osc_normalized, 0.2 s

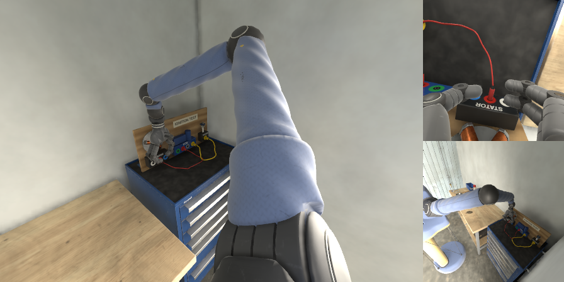R 682 -695 85, 0 -1 -100, 10 99 -1, 40, tips 0 -32 159, 15 30 160, -15 31 160. Base. Head -64 27. Camera 98 -91 603, 39 -80 -46, -90 -44 0

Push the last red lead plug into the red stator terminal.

[-0.137, 0.040, 0.135, -0.069, -0.091, 0.001, 0.47, 0.000, 0.000, 0.000, 0.000, 0.000, 0.000, 0.000, 0.000, 0.000, 0.000, 0.000, 0.000, 0.000, 0.000]
